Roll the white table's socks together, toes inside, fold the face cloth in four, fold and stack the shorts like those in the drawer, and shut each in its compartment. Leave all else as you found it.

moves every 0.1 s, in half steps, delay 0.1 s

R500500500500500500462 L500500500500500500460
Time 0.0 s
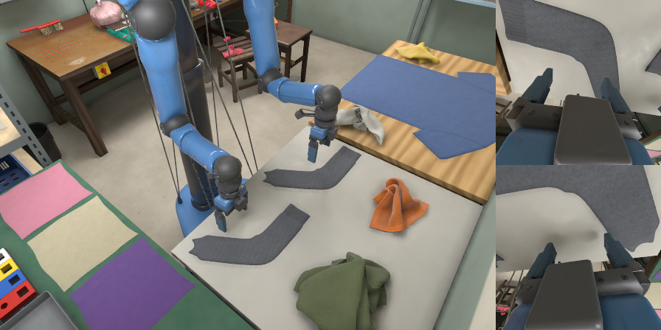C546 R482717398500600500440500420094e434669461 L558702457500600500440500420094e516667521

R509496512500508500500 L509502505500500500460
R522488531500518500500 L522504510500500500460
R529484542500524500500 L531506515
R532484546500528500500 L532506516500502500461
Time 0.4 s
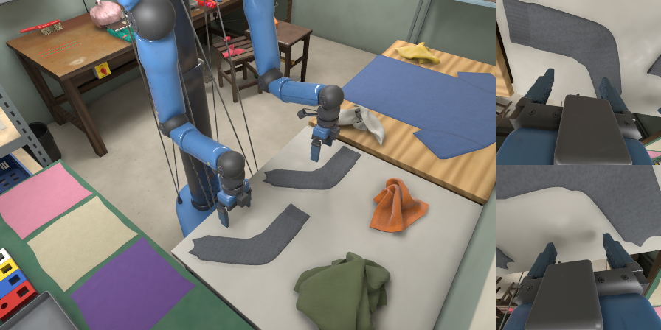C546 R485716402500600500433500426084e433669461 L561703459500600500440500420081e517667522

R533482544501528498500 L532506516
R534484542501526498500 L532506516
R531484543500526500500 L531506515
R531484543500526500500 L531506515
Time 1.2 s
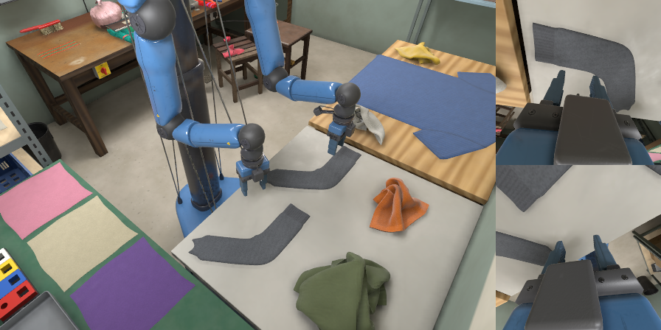C546 R500709422500600499408500460056e431669459 L575706466499600500438500421050e521666522

R539510552500534500500 L537518521501502498500
R541512553500534500500 L538518522
R539512552501534498500 L537518523
R538512554501534498500 L537518523
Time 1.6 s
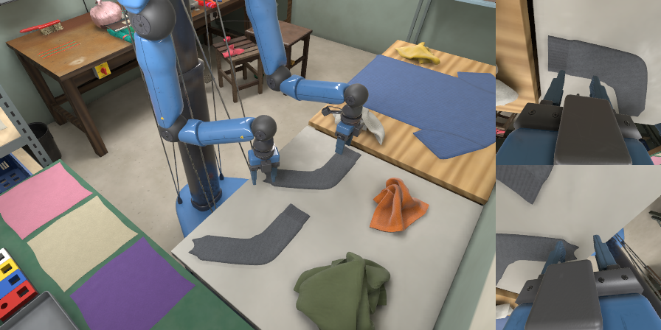C546 R509711434500600499401500485056e433670456 L583710471500600500438500422050e524665522

R538512554503534499500 L537516521498502499500
R539512552503534499500 L537516521
R528508539500524500500 L527512518
R512502519500510500500
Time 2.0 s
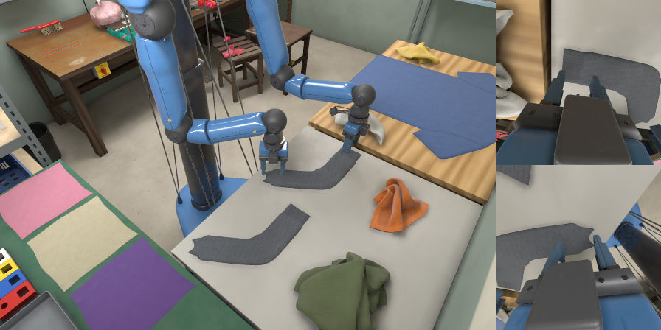C546 R517714445500600500401500510056e438670455 L592714475500600500437500422050e527665523

L500500500
hold
hold
hold
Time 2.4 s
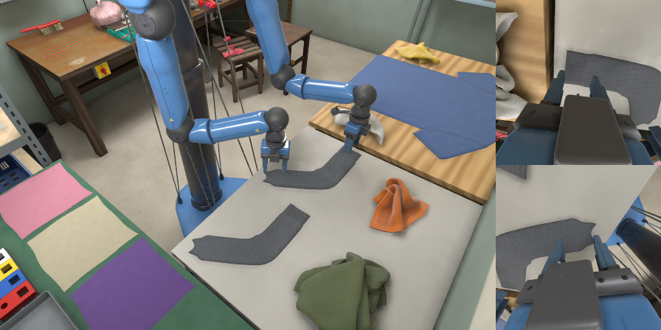C546 R518714447500600500401500512056e440670455 L592714476500600500437500422050e528665523

R513528498500500500494 L500526496500500500496
R524550495 L498548492
R516534496 L497534494
R505510499 L499510497
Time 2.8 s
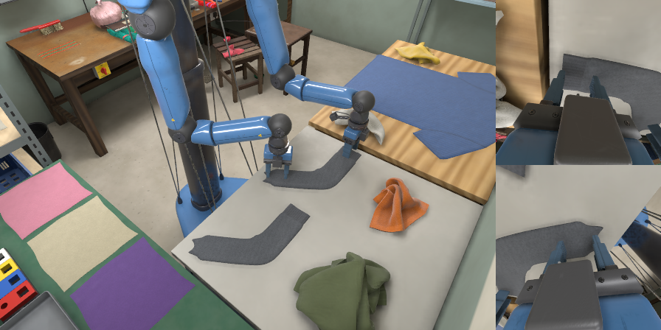C546 R521721446499600500401499512050e441670454 L592721475500600500437500422048e528665523

hold
hold
hold
hold
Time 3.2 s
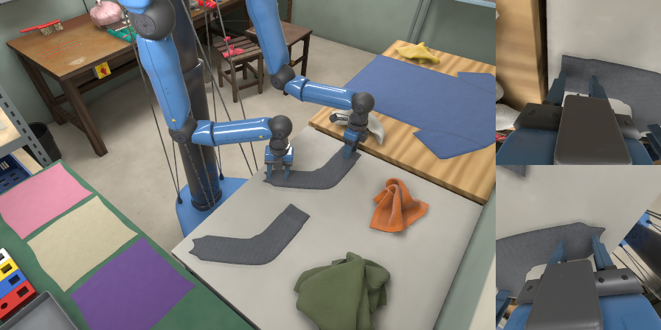C546 R521721446500600500401500512050e442670454 L592721475500600500437500422046e528665523

hold
R500502500 L500502500
R498504499 L500504500
R498506499 L500506500
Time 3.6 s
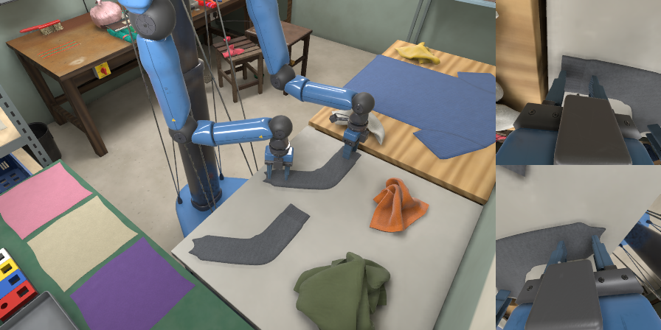C546 R521721446500600500401500512050e442670454 L592721475500600500437500422046e528665523

R500508500 L500508500
R502508501 L500508500
R502506501 L500508500
R500506500 L500508500
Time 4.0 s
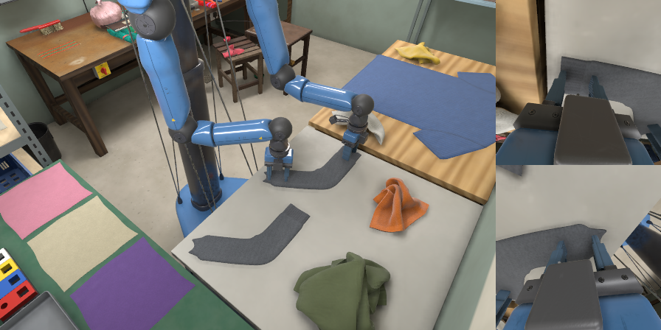C546 R521723446500600500401500512050e442670454 L592723475500600500437500422046e528665523

R498508499 L500506500
R498508499 L500506500
R500508500 L500510500
R500500500 L500500500
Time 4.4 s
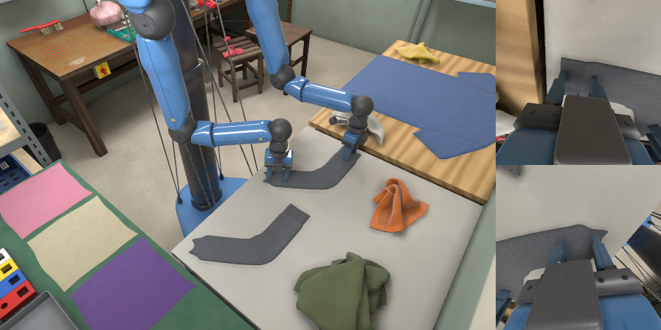C546 R521724446500600500401500512050e442670454 L592724475500600500437500422046e528664523

hold
hold
L500500500
hold
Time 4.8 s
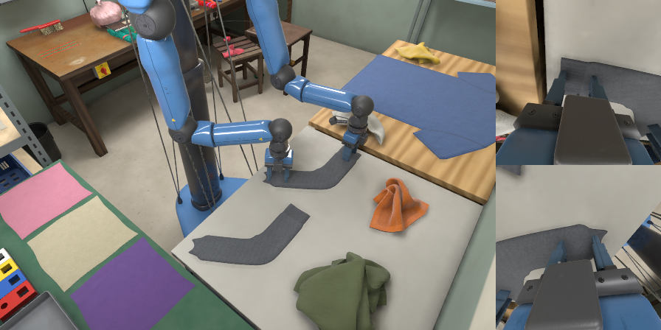C546 R521724446500600500401500512050e442670454 L592724474500600500437500422046e528665523

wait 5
L500502500
R500504500 L500504500
hold
R500504500 L500504500
R500506500 L500506500
hold
